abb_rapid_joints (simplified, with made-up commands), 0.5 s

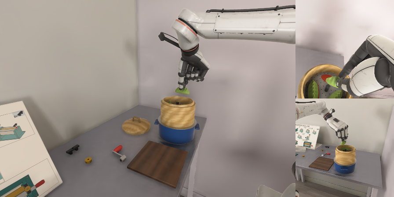R joints -15 -4 89 -83 115 73, 549 -50 295, 29 -10 -95, -7 -99 8, 0, tips 21 55 177, 23 77 179, 9 62 98, -14 58 87, -30 57 79. Torso joints 363. Base. Camera 228 555 428, 65 -70 -29, -73 -68 0
MoveAbsJ [-15.0,-4.1,88.6,-82.7,114.8,72.7], v10, fine, tool0;
g_MoveTo 0.0;
Set_thumb [21.5,54.6,177.0];
Set_index [22.9,77.0,179.0];
Set_middle [9.3,61.7,97.7];
Set_ring [-13.6,57.8,87.0];
Set_little [-30.3,57.1,78.7];
Set_torso [363.3];
Set_base [0.0,0.0,0.0];

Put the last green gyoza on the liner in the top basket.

MoveAbsJ [-8.2,-0.9,89.7,-78.9,107.3,78.0], v150, fine, tool0;
g_MoveTo 0.5;
Set_thumb [21.6,59.3,175.7];
Set_index [23.4,72.3,177.7];
Set_middle [9.2,61.8,97.9];
Set_ring [-13.7,57.6,87.5];
Set_little [-29.6,56.6,79.6];
Set_base [0.1,0.0,0.0];
